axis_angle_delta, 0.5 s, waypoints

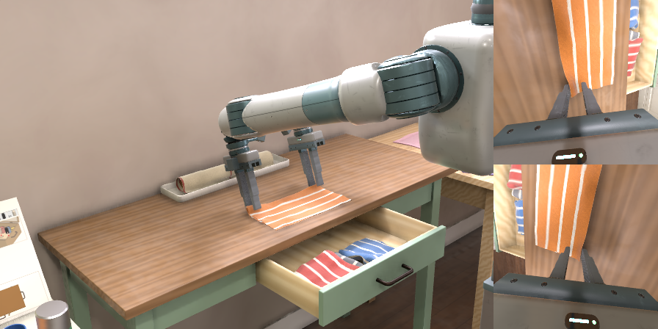R 674 -126 887, -33 1 -94, 94 -1 -33, 29. L 677 145 888, -33 1 -94, -94 1 33, 29. Base. Camera -589 1182 1622, 73 -59 -34, -64 -77 -4

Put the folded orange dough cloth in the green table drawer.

right position: 0.0 0.0 2.5; rotation: -0.05 -1.00 -0.01 5.4; gripper: 3.3
left position: 0.0 0.0 2.5; rotation: -0.02 -1.00 0.00 5.5; gripper: 3.4
base: -0.1 0.0 0.0
